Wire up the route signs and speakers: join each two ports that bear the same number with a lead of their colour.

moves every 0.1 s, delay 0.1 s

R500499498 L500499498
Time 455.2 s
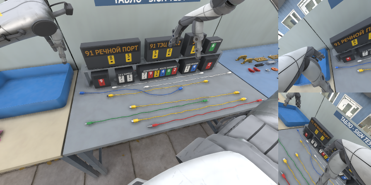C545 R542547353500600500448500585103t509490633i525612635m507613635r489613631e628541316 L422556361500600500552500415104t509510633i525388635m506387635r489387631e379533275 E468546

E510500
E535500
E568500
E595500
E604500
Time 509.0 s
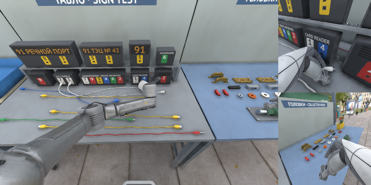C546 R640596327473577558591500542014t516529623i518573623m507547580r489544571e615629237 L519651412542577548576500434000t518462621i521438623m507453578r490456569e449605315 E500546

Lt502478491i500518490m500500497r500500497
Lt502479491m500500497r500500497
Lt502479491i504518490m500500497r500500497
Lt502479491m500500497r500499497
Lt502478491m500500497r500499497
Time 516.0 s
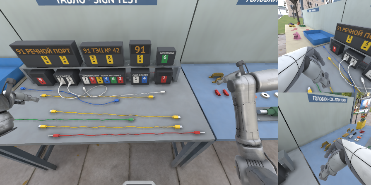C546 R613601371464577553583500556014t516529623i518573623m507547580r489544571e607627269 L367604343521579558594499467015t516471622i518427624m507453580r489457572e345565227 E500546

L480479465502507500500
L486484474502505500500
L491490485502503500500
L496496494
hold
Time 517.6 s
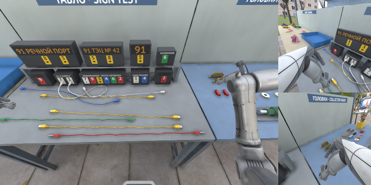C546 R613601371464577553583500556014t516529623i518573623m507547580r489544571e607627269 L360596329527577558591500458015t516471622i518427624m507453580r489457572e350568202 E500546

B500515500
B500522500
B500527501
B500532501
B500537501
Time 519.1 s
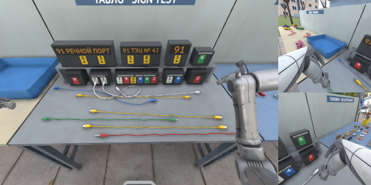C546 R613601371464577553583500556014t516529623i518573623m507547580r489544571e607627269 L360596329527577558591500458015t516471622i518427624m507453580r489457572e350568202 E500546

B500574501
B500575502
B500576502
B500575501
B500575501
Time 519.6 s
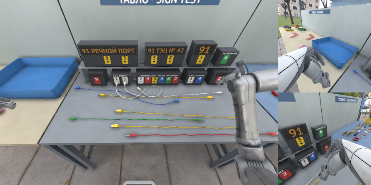C546 R613601371464577553583500556014t516529623i518573623m507547580r489544571e607627269 L361596329527577558591500458015t516471622i518427624m507453580r489457572e350568202 E500546

B500574501
B501573501
B501571501
B500569501
B500566501
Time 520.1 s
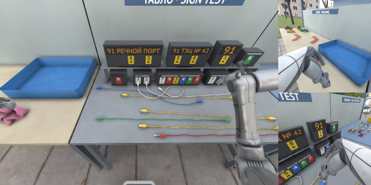C546 R613601371464577553583500556014t516529623i518573623m507547580r489544571e607627269 L361597329527577558591500457015t516471622i518427624m507453580r489457572e350568202 E500546

B500563501
B500559501
B500556501
B500552501
B500547501
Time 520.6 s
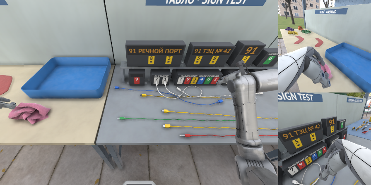C546 R613601371464577553583500556014t516529623i518573623m507547580r489544571e608627269 L361597329527577558591500457015t516471622i518427624m507453580r489457572e350568202 E500546

B500542501
B500538500
B500533500
B500527500
B500521501
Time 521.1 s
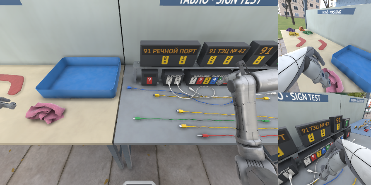C546 R613601371464577553583500556014t516529623i518573623m507547580r489544571e608627269 L361597329527577558590500457015t516471622i518427624m507453580r489457572e351568202 E500546

B500516501
B500510500
B500505500
hold
hold
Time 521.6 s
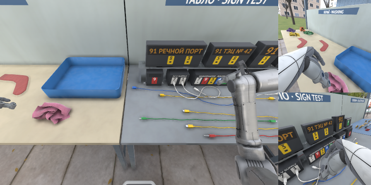C546 R613601371464577553583500556014t516529623i518573623m507547580r489544571e608627269 L361597329527577558590500457015t516471622i518427624m507453580r489457572e351568202 E500546

hold
hold
R500508505t500501500i500499500
R500518513t500503499i500498499
R501532523t501508498i501493498m500500498r500500498
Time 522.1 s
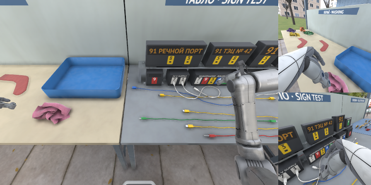C546 R613602372464577553583500556014t516529623i518573623m507547580r489544571e607627269 L361596329527577558591500457015t516471622i518427624m507453580r489457572e350568202 E500546

R500542531t500501500i500499500m500500501r500499500
R500549535t500498500r500500501
R500551537t499496501r500500501
R500550534501500500500
R500547528
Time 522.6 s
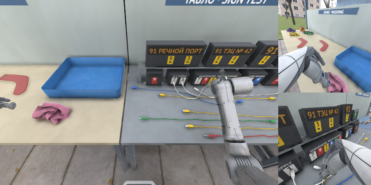C546 R613624389463577552583501557011t516531622i518571623m507547580r489543572e599630271 L361596329527577558591500458015t516471622i518427624m507453580r489457572e350568202 E500546

R500536520501500499500e492501506
R500524512
R501512505
hold
hold
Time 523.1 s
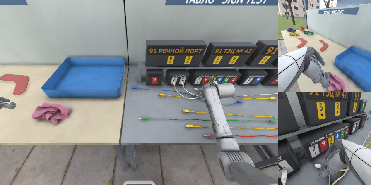C546 R612641398464577553582500557012t516530622i518571623m507547581r489543571e595631274 L361596329527577558591500458015t516471622i518427624m507453580r489457572e350568202 E500546

hold
R497506504
R494514509500501501500
R492517511500502501500
R493517509
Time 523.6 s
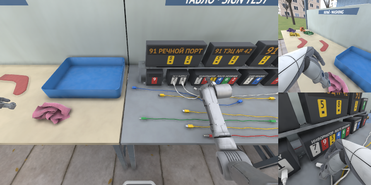C546 R611644401463577553582500557012t516530622i518571623m507547581r489543571e593631276 L361596329527577558591500458015t516471622i518427624m507453580r489457572e350568202 E500546

R495516506
R499513503
R500508501
hold
hold
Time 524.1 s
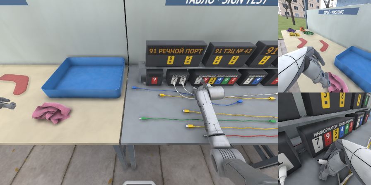C546 R609651404464576554583500556012t516531622i518571623m507547581r489543571e590632278 L361596329527577558591500457015t516471622i518427624m507453580r489457572e350568202 E500546

Rt500501500i500499500
Rt501504501i501496501
hold
Ri500496501
Rt501504500i500495500
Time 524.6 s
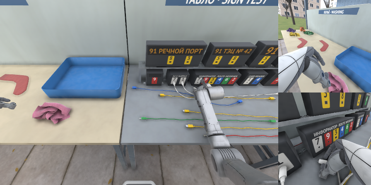C546 R609651404464576554583500555007t517534622i519568624m507547581r489543571e590632278 L361597329527577558591500458015t516471622i518427624m507453580r489457572e350568203 E500546

Rt501505500i500494500
hold
Rt500500501i500499500
Rt501509497i502491495m500500498r500500499
Rt502517493i504483490m500500496r500500497
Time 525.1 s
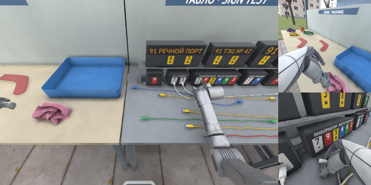C546 R609651404464576554583500555002t517537622i519564624m507547581r489543571e590632278 L361596329527577558591500457015t516471622i518427624m507453580r489457572e350568202 E500546

Rt503523490i505477487r500500497
Rt502522491m500500496r500500497
Rt502522491i496482490m500500497r500500497
Rt502522491i502480488m500500497r500500497
Rt502522491m500500497r500500497
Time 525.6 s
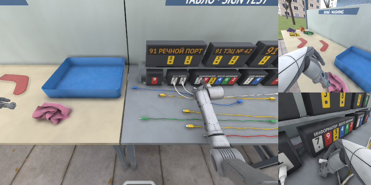C546 R609651404464576553583500555000t518538621i520561623m507547575r489544567e590632278 L361596329527577558591500458015t516471622i518427624m507453580r489457572e350568202 E500546

Rt502522491m500500497r500501497
R501500498t502522491i503479487m500500497r500501497
R501493493t502522491m500500497r500501497
R501483487t502522491m500501497
R501472480t502517494i503484491r500501498
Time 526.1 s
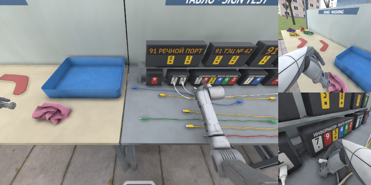C546 R609650402464577553583501555000t518538622i520561623m507547570r489545562e590632277 L361596329527577558591500457015t516471622i518427624m507453580r489457572e350568202 E500546

R501466477500502500500t501513496i502487494m500501498
R501472480500508500500t501516494i503485492m500501499r500502499
R502480487500515500500t502518493i504483490e486504502
R502488492499522500500t502520491i504481488
R503492496499528500500t502523490i504479487
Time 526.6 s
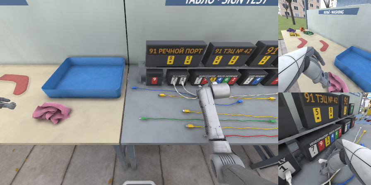C546 R610637394473577558591500542001t518538622i519561623m507548568r489547560e588634273 L361596329527577558591500458015t516471622i518427624m507453580r489457572e350568202 E500546

R503496498499529500500t502522490e471498520
R502497500499528499500t502522491i504479487e485493519
R502501505500521499500t502522491
R502506511500513500500t502522491
R502512517500507500500t502520492i503481489
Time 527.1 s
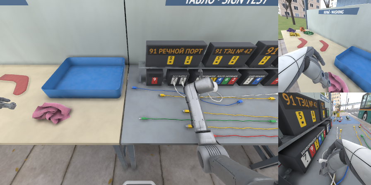C546 R612636395501577564600500499000t518538622i519561623m507549568r489547560e577633282 L361597329527577558591500458015t516471622i518427624m507453580r489457572e350568202 E500546

R502514521t501514495i502486493m500500499r500500499
R501514521t501511496i501489494e502490515
R501512517t501513495i502487493
R501506509500500500500t501516494i503485491
R500502502t502518493i504482490m500500501r500500501
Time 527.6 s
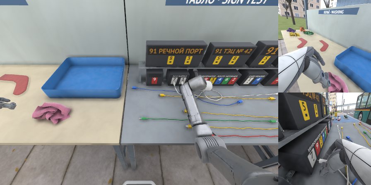C546 R612643405504577563600500494001t518538622i519562624m507549567r489547559e576628289 L361597329527577558591500458015t516471622i518427624m507453580r489457572e350568202 E500546

Rt502517494i504484491
Rt501511496i502489494m500501500
R501499499t501510497i502490495
Rt501510497
Rt501510497m500499500
R501499500
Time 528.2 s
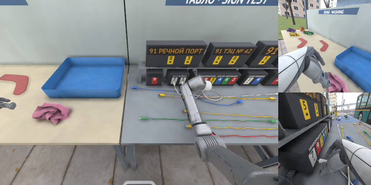C546 R612643405504577563600500494001t518538622i519562624m507549567r489547560e576628290 L361597329527577558591500458015t516471622i518427624m507453580r489457572e350568202 E500546

hold
hold
hold
R501499502500498500500
R502499505499496500500
R502499506
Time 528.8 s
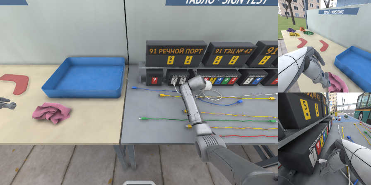C546 R612643406503577563600500495001t518538622i519562624m507548567r489547560e576628290 L361597329527577558591500458015t516471622i518427624m507453580r489457572e350568202 E500546

R502500505
R501499504
R501499504
R501499503
Rt501512495i502488493
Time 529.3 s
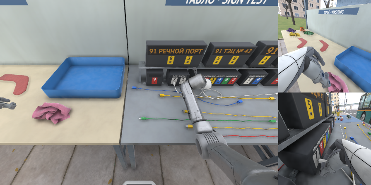C546 R613643409502578563600500498001t518538622i519562624m507548567r489547560e576626293 L361597329527577558591500457015t516471622i518427624m507453580r489457572e350568202 E500546

Rt502515494i503485492
Rt502517494i504483491
Rt502522491i504479487m500500501
R500500504t504531484i507472479
R499501508t504532484i507471479
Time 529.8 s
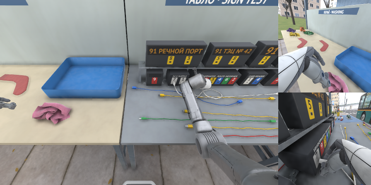C546 R613643409502578563600500498000t518538622i519561623m507548567r489547560e576626293 L361597329527577558591500458015t516471622i518427624m507453580r489457572e350568202 E500546

R499501510t504532484i507471479
R499500511t504531484
R499500508t504531484
Rt504532484
Rt504532484
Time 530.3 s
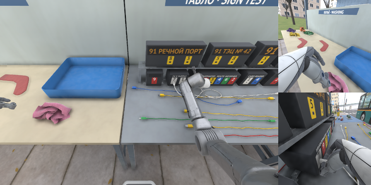C545 R612643412502578563600500497000t518539621i519561622m507548568r489547560e576624296 L361597330527576558591500458015t516471622i518427624m507453580r489457572e350568203 E500546

Rt504532484
Rt504531484
Rt504531484
Rt503524489i505477486
R500500503t501509497i502491496
R501498498t500499500i500500501
R501493493
R500486487i500500499
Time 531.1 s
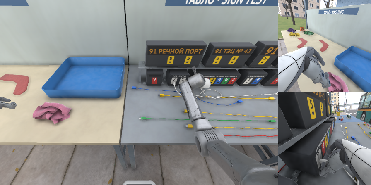C546 R612643411502578563600500498001t518537621i519562623m507548568r489547560e576625295 L361597330527577558591500457015t516471622i518427624m507453580r489457572e350568203 E500546

R500478476t500499500i500500499
R499473467m500500501e503512483
R497472461500498500500t499494501i499507501m500499506r500498505e504514479
R492473461499494500500t499492501i499509501e503514477
R479474467499486501500i499508501m500500506r500499506e502512479
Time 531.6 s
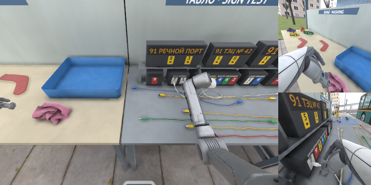C546 R611632398501578563600500499004t517535621i519564623m507548570r489546561e577630287 L361596329527577558591500457015t516471622i518427624m507453580r489457572e350568202 E500546

R466475476500479501500m500500506r500499506e503510481
R457475481500473500500m500500506r500499505e505507485
R453474484500470500500i500501500r500499504e507504489
R452473485500469501500e509501494
R452474485500468501500e510498499
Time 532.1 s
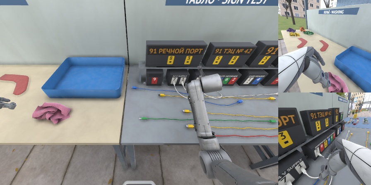C546 R592619385477578559593500536015t516529622i518572624m507547580r489544570e579635277 L361597329527577558591500457015t516471622i518427624m507453580r489457572e350568202 E500546

R451474485500468501500e510496504
R451473486500469501500e510493508
R455475487500471501500
R460478489500474501500
R470484492500480501500
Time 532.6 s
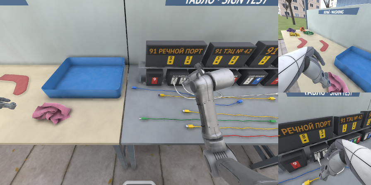C546 R566606378450578539561500579015t516529622i518573624m507547580r489544571e584633279 L361597329527577558591500457015t516471622i518427624m507453580r489457572e350568202 E500546

R481489494500487501500
R491493496500493501500
hold
R501499499
hold
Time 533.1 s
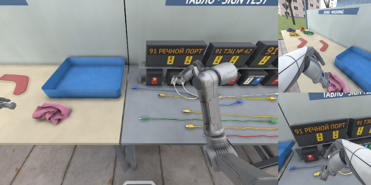C546 R556601375442577527543500590015t516529622i518573624m507547580r489544571e585630283 L361597329527577558591500458015t516471622i518427624m507453580r489457572e350568202 E500546

hold
R496499500e501499502
R486497503e502496506
R472494507501499501500e503492512
R457493509e504488517
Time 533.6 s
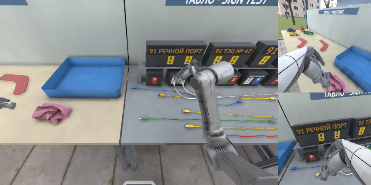C546 R551600376442577527543500590015t516529622i518573624m507547580r489544571e585630284 L361597329527577558591500458015t516471622i518427624m507453580r489457572e350568202 E500546

R446494508500499502500e505484521
R440498506e507481523
R438503502e508478524
R440509498e508477523
R447515495e508477521
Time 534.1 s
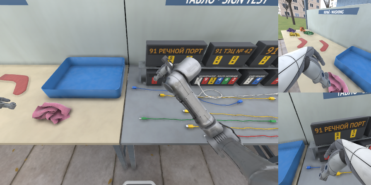C546 R521599380441576527542501591015t516529622i518573624m507547580r489544571e588621295 L361597329527577558591500458015t516471622i518427624m507453580r489457572e350568202 E500546

R456519493500500500500e508479519
R467520493500501500500e507481516
R477518493e506484512
R486513494500500500500e505488508
R494507496e503493505
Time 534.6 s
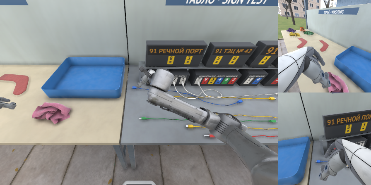C546 R502609377442577528543500590015t516529622i518573624m507547580r489544571e592611304 L361597329527577558591500458015t516471622i518427624m507453580r489457572e351568202 E500546

hold
hold
hold
R500505506
R500512515
R499521526
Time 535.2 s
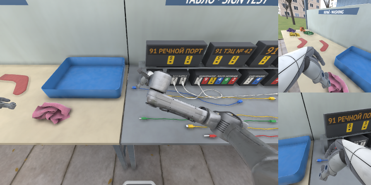C546 R501611378442577527543500590015t516529622i518573624m507547580r489544571e592609305 L361596329527577558591500458015t516471622i518427624m507453580r489457572e350568202 E500546

R497528534
R497535540e486501504
R497539541e484501505
R498539536e482503504
R499537528e482506502
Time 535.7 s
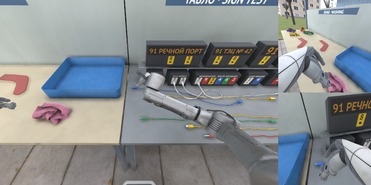C546 R499628396442577526542501591015t516529622i518573624m507547580r489544571e586610306 L361597329527577558591500458015t516471622i518427624m507453580r489457572e350568202 E500546

R500528519e485505500
R500519511e489504500
R500509505e493502500
Re497501500
hold
